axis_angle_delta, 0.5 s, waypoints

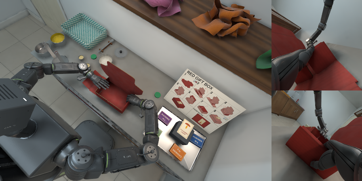R 477 -139 30, -3 34 -94, -10 93 35, 11, tips 13 28 105, 19 52 106, 3 51 107, -10 64 101, -26 65 92. L 431 109 14, -9 -58 -81, -13 82 -56, 22, tips 41 -89 62, 22 -118 84, 4 -129 85, -15 -122 82, -33 -102 72. Base. Camera 206 -308 967, 37 19 -91, 61 -79 8

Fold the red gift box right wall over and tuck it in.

right position: 0.1 -0.3 -0.3; rotation: 0.98 0.16 0.12 1.7; gripper: 0.0; thumb: -0.2 1.4 -0.5; index: -0.1 -0.9 -0.2; middle: 0.0 -0.9 -0.4; ring: 0.0 0.0 0.0; little: 0.0 0.0 0.0
left position: -1.6 -5.2 5.1; rotation: 0.66 -0.60 0.45 2.5; gripper: 2.3; thumb: 0.5 0.1 0.1; index: 0.0 -0.2 -0.3; middle: 0.0 0.0 0.0; ring: 0.0 0.1 0.1; little: 0.0 0.7 0.7
base: 0.0 0.0 0.0
